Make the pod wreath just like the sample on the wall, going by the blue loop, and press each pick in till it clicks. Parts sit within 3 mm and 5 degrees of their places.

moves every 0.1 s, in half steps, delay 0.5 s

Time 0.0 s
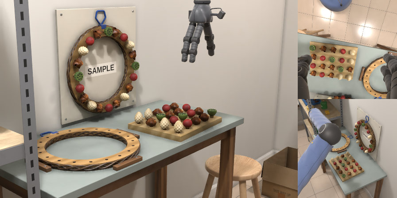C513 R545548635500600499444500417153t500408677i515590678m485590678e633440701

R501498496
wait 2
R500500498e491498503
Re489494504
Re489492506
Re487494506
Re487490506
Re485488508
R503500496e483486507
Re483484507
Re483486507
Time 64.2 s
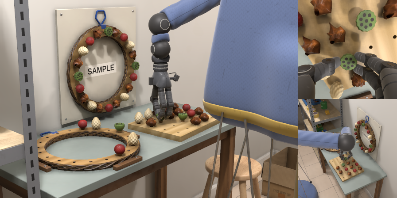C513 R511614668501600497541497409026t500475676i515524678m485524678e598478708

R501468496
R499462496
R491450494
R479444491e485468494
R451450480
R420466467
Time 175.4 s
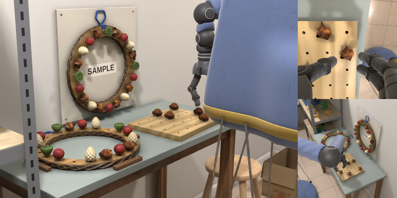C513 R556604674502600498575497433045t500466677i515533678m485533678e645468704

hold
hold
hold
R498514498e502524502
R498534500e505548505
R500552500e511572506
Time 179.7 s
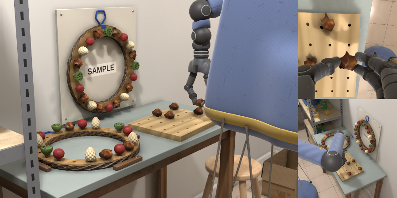C513 R549600669502600498577497437029t500474676i515525678m485525678e640476706

R401496409500474502500e362500478
R401496411500474502500e367502471
R401498411498474502500e374504466
R403498412498476502500e375506456
R409498421500482502500e390508456
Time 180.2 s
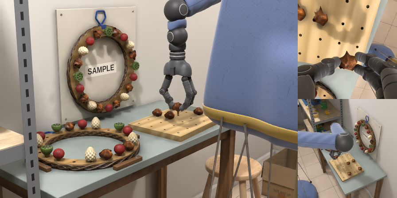C513 R524600647503600498589497454029t500474676i515525678m485525678e601472707

R422504429500486502500e407510459
R442512446498488502500e436516469
R465528466500492502500e458526481
R484528483e481526493
R495514493e498514502
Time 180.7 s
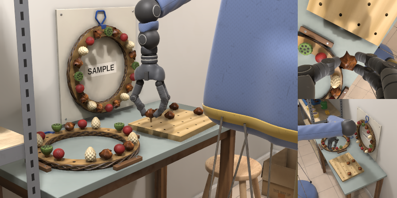C513 R497599624503600498597497476029t500474676i515525678m485525678e563472698

hold
hold
hold
R497512506
R496528514
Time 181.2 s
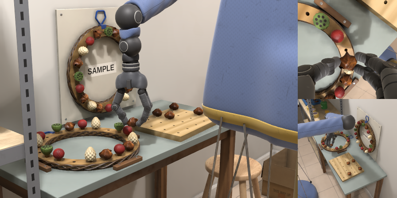C513 R484604612503600498599497484029t500474676i515525678m485525678e545476690

R496534512
R499528504
R500522498
R501516496
hold
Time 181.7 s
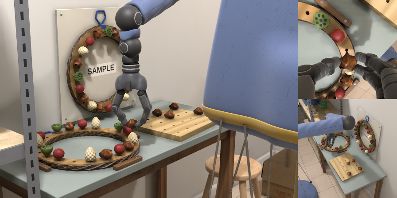C513 R483606612502600498599498484029t500474676i515525678m485525678e545477690

R500500498
hold
hold
R501508496t500512496i500491498m500491497
R501516496t500504499i500497499m500497499
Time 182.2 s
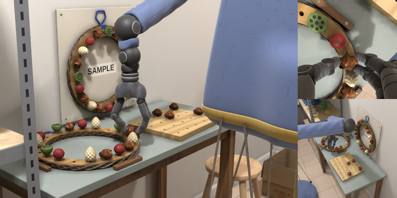C513 R483614614502600498599497484029t500474676i515525678m485525678e545482690

R500514498t500499500i500501500m500501500
Rt500498500i500502500m500502500
Rt500497500i500503500m500503500
Rt500497500i500503500m500503500
R501496496t500497500
R501490496
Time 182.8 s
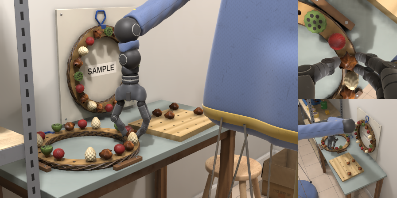C513 R483616614502600498599498484030t500474676i515526678m485525678e545484690

R503472496m500501500
R507456497t500499500e515468508
R525458494e522470512
R542472491e524484512
R540488490e520494511
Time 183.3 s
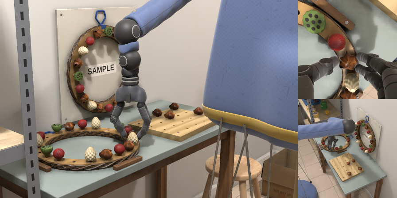C513 R483616614502600498599498484038t500470677i515530678m485529678e545485690

R523498494
R509514495
R503522496
R501516496
hold
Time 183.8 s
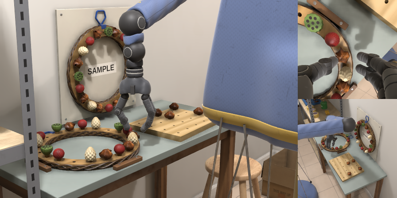C513 R488609613502600498599498484040t500468677i515530678m485530678e548479692

Rt500498501
R503512496499498496500
Rt500497502
hold
R505506497t500494502i500502500m500502500
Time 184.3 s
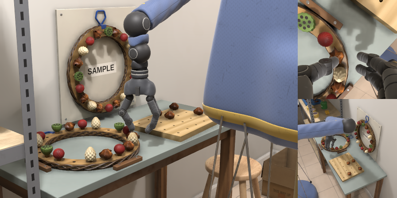C513 R491610613501600498599499484038t500470676i515530678m485530678e549480692

R507480505t500493502
R511454518i500502500
R522450550t500499500
R536466581500496498500t500502499e586470534
R550484607500494498500e611478542
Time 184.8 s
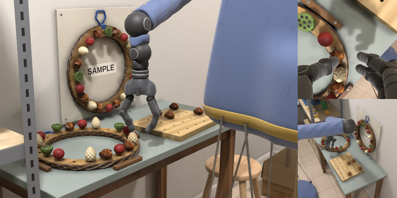C513 R491610613500600497599500484038t500470676i515530678m485530678e550480693

R553494622502494498500e621488542
R555498626502494498500e620494535
R553498626502494498500e617496529
R553496624502494498500e612496522
R554498620504494499500e607500517
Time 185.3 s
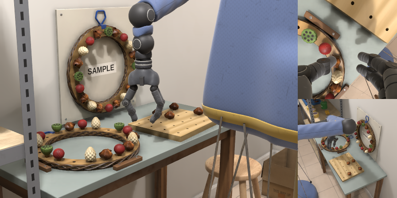C513 R496603623502600497599498486046t500464677i515532678m485532678e561474697

R547496611504494501500e595500511
R541500596e576500506
R531506572502498498500e552504504
R520510550
R510506524
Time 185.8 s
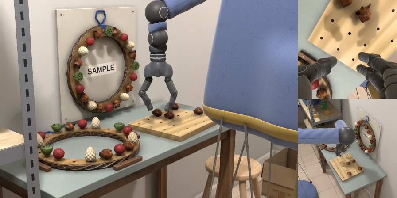C513 R510602656503600498600497492045t500466676i515532678m485532678e593471706

R503500507
hold
hold
hold
R497514495
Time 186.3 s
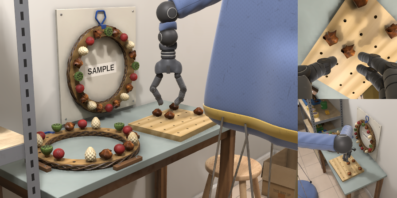C513 R520604680503600499600497495045t500466676i515532678m485532678e611471708

R493534495
R495552495
R497556495
R500542498
R500522498
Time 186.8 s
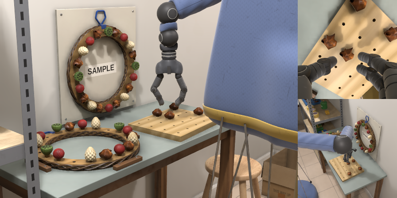C513 R520604681503600500600497495045t500466676i515532678m485532678e611472708

R501508496
hold
hold
hold
Rt500505500i500495500m500495500
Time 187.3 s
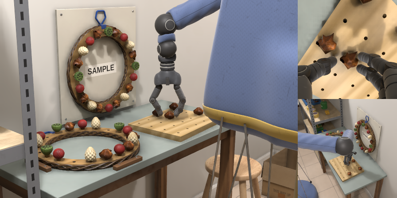C513 R519616680504600500600496495045t500466676i515532678m485532678e607479708

hold
R502496498t500505500i500495500m500495500
Rt500505500i500495500m500501500
Rt500502499i500498499m500498499
Rt500505499i500497499m500496499
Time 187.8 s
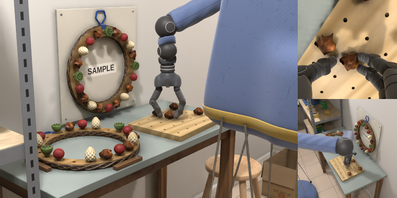C513 R519617680503600500600497495045t500466676i515532678m485532678e607480708

Rt500507498i500494498m500493498
hold
Rt500508498m500493499
hold
Rm500494499
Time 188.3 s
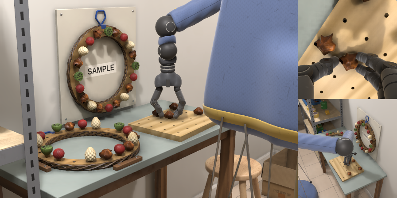C513 R519617680503600500600497495036t500470677i515528679m485530678e608480708

Ri500494499
hold
R500494498t500512496i500491497m500491497
R500486498t500515495i500488497m500488497
R498478498t500516495
R499474496i500488497m500488497e502484498
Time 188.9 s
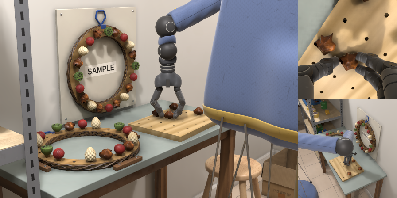C513 R519617680503600500600497495035t500471677i515527678m485528678e608480708

R501470496i500488496
R500464498
R495454495
R485442490
R461444478500502500500
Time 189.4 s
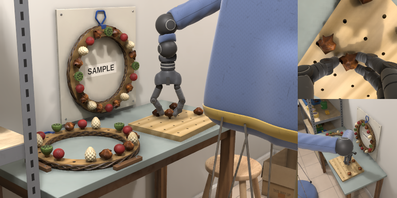C513 R519615681503600500600497494034t500471676i515527678m485527678e608479708

R429458460500504500500e430480493
R401476446500508500500e395488487
R383488437502510500500e377496482
R379498434502510500500e372508475
R377498434502510502500e377510470
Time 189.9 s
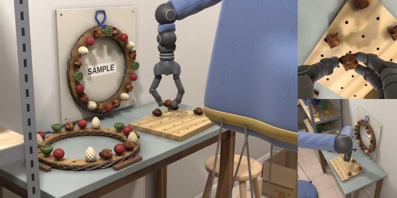C513 R517603679503600500600497494033t500471676i515527678m485527678e609473708

R379498432502512502500e380512465
R379496432501514504500e383514459
R379496432501512504500e386512453
R379498432502512502500e387514447
R377496434502514502500e390514442
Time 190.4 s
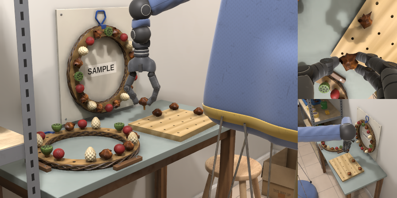C513 R489600665503600500599497487033t500471676i515527678m485527678e582469703

R377498434502514502500
R379496434501512504500
R379496432503512505500
R379496434504510503500
R379498432502510502500e397520407
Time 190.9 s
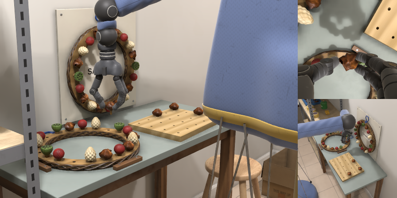C513 R457600648502600501597498475033t500471676i515527678m485527678e549472691

R388500438502510502500e408502404
R401502446501508504500e420488406
R423510459
R455526477502502502500
R479530491502502502500
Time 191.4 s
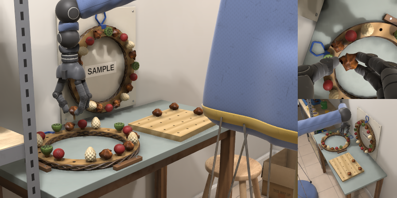C513 R424600631501600502594499465033t500471676i515527678m485527678e520476672

R492516497
hold
hold
hold
hold
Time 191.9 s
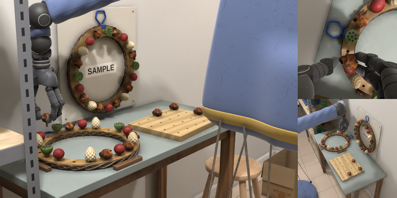C513 R404604620501600502591500460033t500471676i515527678m485527678e502477651

R502498498
hold
R502498498
hold
hold
hold
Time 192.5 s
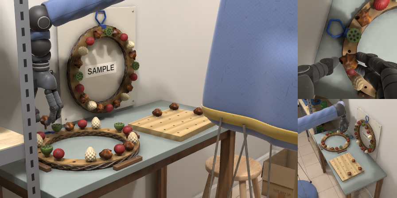C513 R404605620499600503591502460033t500471676i515527678m485527678e501479650

R504514503
R505528505
R505534505
R502530500
R500522498
R501514496
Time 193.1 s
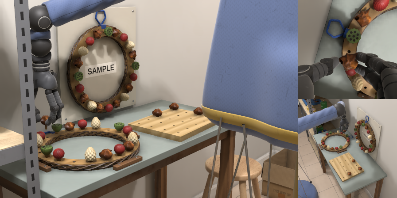C513 R404605620499600503591502460033t500471676i515527678m485527678e501479650

R500506498
R500502498
hold
hold
R503508496t500512497i500491498m500491498
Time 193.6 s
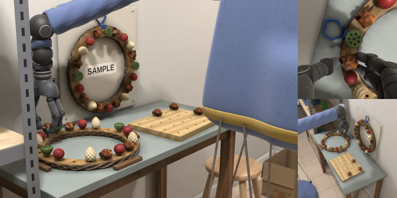C513 R405613621500600502591501460033t500471676i515527678m485527678e501484650

R502516498t500504499i500497499m500497499
R500514498t500499500i500501500m500501500
Rt500498500i500502500m500502500
R501498496t500497500i500503500m500503500
hold
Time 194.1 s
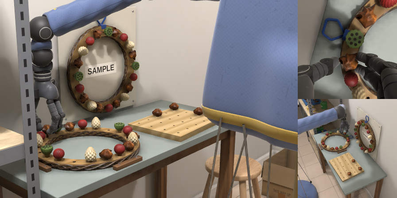C513 R404614621499600503591502460033t500471676i515527678m485527678e501485650

R500496498t500499500i500502500
R500490498
R503472496
R509456493
R529458486
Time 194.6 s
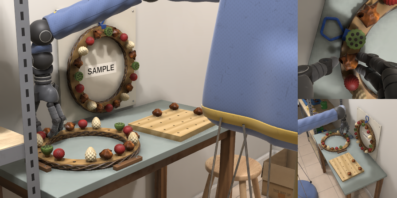C513 R405617621500600503591501460039t500468677i515529678m485530678e501487650

R546474479
R539488482e514486516
R524500490e503500505
R509514493e496516497
R503522494e495520495
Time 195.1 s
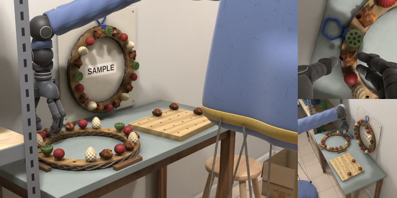C513 R405612621499600503591502460041t500467677i515531678m485531678e502483651

R501516496e495516495
hold
Rt500498501
hold
R503508496t500496502i500502500m500501500
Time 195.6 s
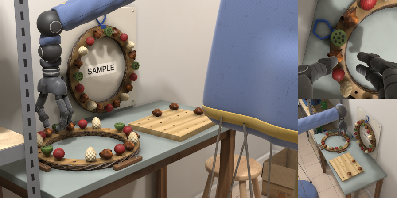C513 R413610618499600503591502459041t500467677i515531678m485531678e505481656

R508482499
R517456507t500496502i500501500m500501500
R538450526498502498500t500499500m500501500
R563462547498506498500t500501499
R583480564498508498500
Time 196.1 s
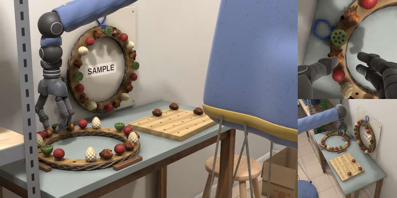C513 R413611618498600503591504459040t500468676i515531678m485531678e505481656

R594492572498508498500e579488575
R599500575498508498500
R599498575498510498500
R601498575498512498500
R603498577498512498500e595498564
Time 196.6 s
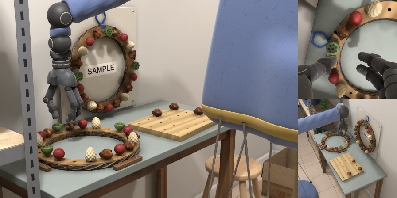C513 R423602625499600503590502457045t500466677i515533678m485532678e513475664

R601498577499510496500e596494558
R601496577498510498500e597496552
R599498575498512498500
R601498575498512498500
R601498575498512498500
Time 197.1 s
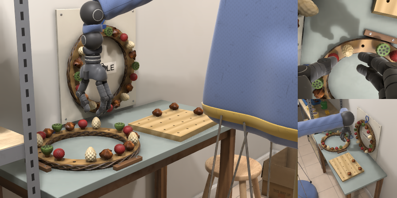C513 R449602645500600501586501449044t500466676i515533678m485532678e537473684

R601496575498510498500e610498536
R597496574498510498500e605496529
R594496570498510498500e603502525
R585500562500508498500e592506519
R572502554500504498500e575502512
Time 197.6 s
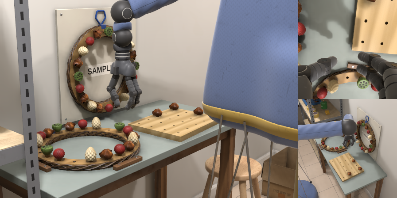C513 R476602666501600500580499440044t500466676i515533678m485532678e565472699

R555506539500502498500
R538508528500502498500
R520506513
hold
hold
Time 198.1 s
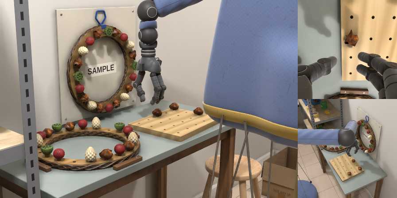C513 R500602685502600498575498434044t500466676i515533678m485532678e594471706

hold
hold
hold
hold
R499496496
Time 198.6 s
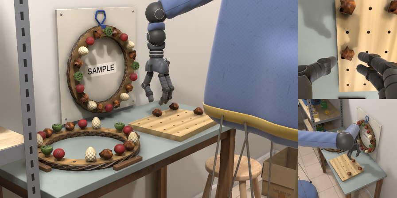C513 R508604691502600498575497433044t500466676i515533678m485532678e603472707

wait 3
R502514498
R504534499
R504550499
R500554498
R498542498
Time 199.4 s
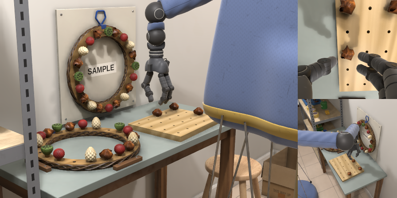C513 R507604690503600498575497433044t500466676i515533678m485532678e602472707

R500524498
R500508498
hold
hold
hold
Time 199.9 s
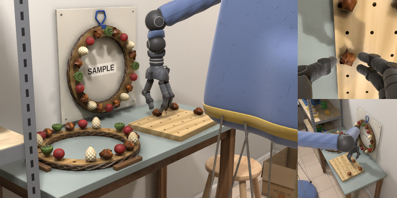C513 R508614691503600498575496433044t500466676i515533678m485532678e601478708

Rt500505500i500494500m500495500
hold
R501496496t500505500i500494500m500495500
Rt500505500i500494500m500495500
Rt500505500i500494500m500495500
Rt500499500i500499500m500495500
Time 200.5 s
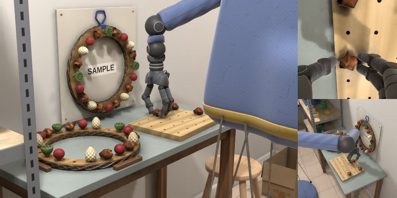C513 R508617691502600498575497433044t500466676i515533678m485532678e600480708

Rt500502499i500497499m500498499
R500498498t500506498i500495498m500497498
Rt500507498
Rm500497499
hold
